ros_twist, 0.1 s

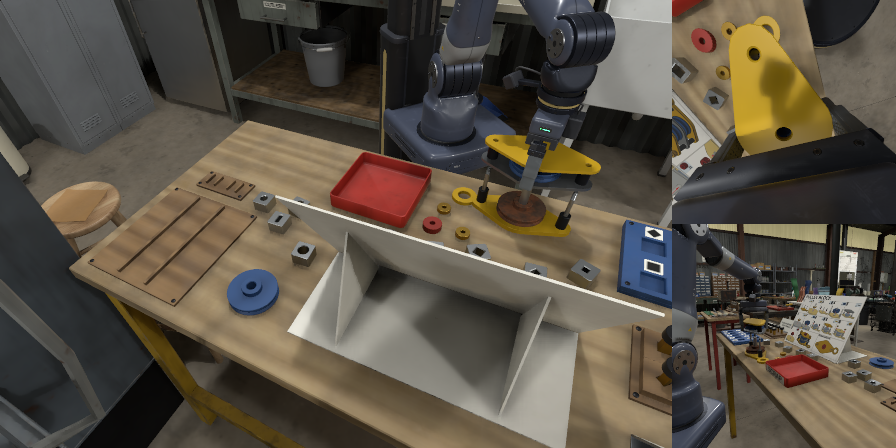R 469 -95 127, 0 -1 -100, -58 81 -1, 101. Camera 916 -630 607, -67 22 -70, 36 93 -6

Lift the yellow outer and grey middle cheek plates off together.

twist: {linear: {x: -0.066, y: -0.069, z: -0.003}, angular: {x: 0.00, y: 0.01, z: -0.17}}
gripper: {position: 0.091}
